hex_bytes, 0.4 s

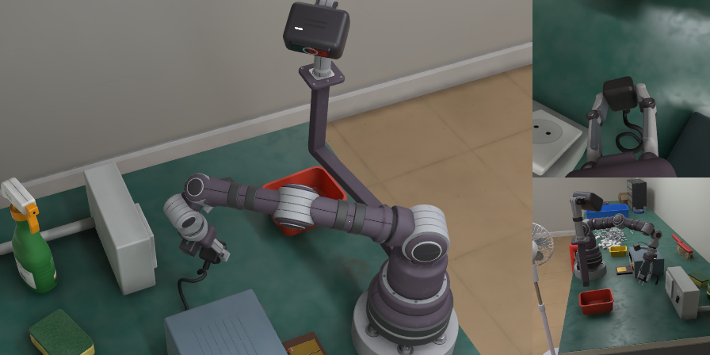R -77 1132 977, 19 90 38, 89 0 -45, 35. Camera 1209, 1 70 71, 100 -1 0

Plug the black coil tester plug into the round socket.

82D778813AC79652FBFFF
